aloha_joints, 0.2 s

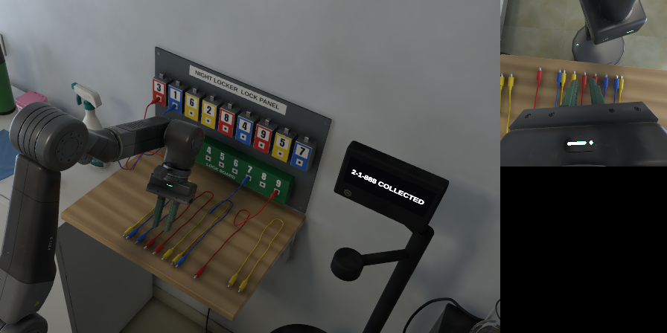R joints 24 31 79 -6 101 169, 380 -242 939, -51 12 -85, 23 97 0, 22. Torso joints 321. Base. Camera -433 -445 1858, 76 1 -65, 12 -99 12
[0.426, 0.550, 1.372, -0.107, 1.765, 2.952, 0.20, 0.321, 0.000, 0.000, 0.000]

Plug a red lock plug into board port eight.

[0.430, 0.575, 1.422, -0.103, 1.692, 2.964, 0.20, 0.320, 0.000, 0.000, 0.000]
